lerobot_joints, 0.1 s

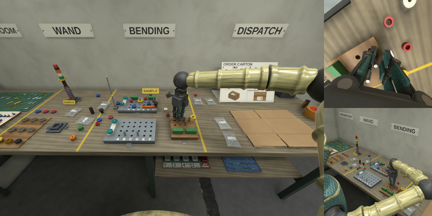R joints 111 29 70 104 -74 -76 18, 713 -19 835, 1 0 -100, 78 -63 0, 18. Torso joints 459. Base. Head 7 37. Camera 137 10 1321, 79 10 -60, 12 -99 0
{"j1.pos": 111.5, "j2.pos": 29.4, "j3.pos": 69.6, "j4.pos": 103.9, "j5.pos": -74.1, "j6.pos": -76.4, "j7.pos": 18.1, "grip.pos": 17, "t1.pos": 458.6, "forward.pos": 0.0, "left.pos": 0.0, "turn_left.pos": 0.0, "pan.pos": 6.9, "tilt.pos": 36.9}

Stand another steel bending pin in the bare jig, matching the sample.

{"j1.pos": 111.5, "j2.pos": 29.3, "j3.pos": 69.6, "j4.pos": 103.9, "j5.pos": -74.1, "j6.pos": -76.4, "j7.pos": 18.1, "grip.pos": 0, "t1.pos": 458.6, "forward.pos": 0.0, "left.pos": 0.0, "turn_left.pos": 0.0, "pan.pos": 6.9, "tilt.pos": 36.9}
